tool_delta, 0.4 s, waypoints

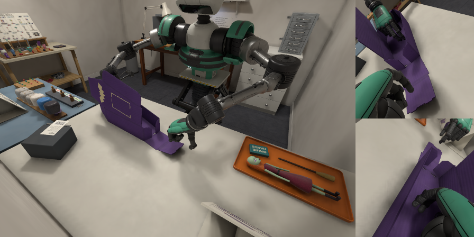R -234 476 672, 0 100 0, 69 0 -73, 75, tips 15 1 124, 24 94 125, 6 89 124, -10 40 65, -21 39 59. L 29 429 431, 4 100 -2, 78 -4 -63, 41, tips 15 -9 118, 15 -85 119, 6 -44 75, -10 -40 66, -21 -39 59. Base. Camera 1272, 2 59 81, 100 -3 0

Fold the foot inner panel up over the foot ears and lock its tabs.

R502497517504501500503t500499500i500499500m500505501l500500499 L511564492512501493500t500500500m499500500r500500500l500500500 B500500500
